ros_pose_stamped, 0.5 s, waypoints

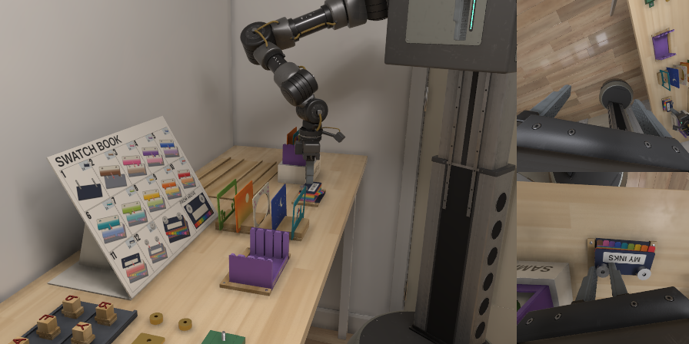R 330 -264 49, 0 -1 -100, 64 77 -1, 22. L 551 350 480, 0 0 -100, 0 -100 0, 110. Base. Camera 1280 706 494, -59 -75 -30, -79 62 0
right_pose: {position: {x: 0.3304, y: -0.2636, z: 0.0494}, orientation: {x: -0.341, y: -0.940, z: 0.003, w: 0.000}}
right_gripper: {position: 0.0221}
left_pose: {position: {x: 0.5508, y: 0.3495, z: 0.4800}, orientation: {x: 1.000, y: 0.000, z: 0.000, w: 0.000}}
left_gripper: {position: 0.1100}
base: {forward: 0.0000, left: 0.0000, turn_left: 0.000}

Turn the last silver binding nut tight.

right_pose: {position: {x: 0.3306, y: -0.2636, z: 0.0493}, orientation: {x: -0.750, y: -0.661, z: 0.003, w: 0.002}}
right_gripper: {position: 0.0172}
left_pose: {position: {x: 0.5506, y: 0.3492, z: 0.4799}, orientation: {x: 1.000, y: 0.000, z: 0.000, w: 0.000}}
base: {forward: -0.0002, left: 0.0000, turn_left: 0.000}
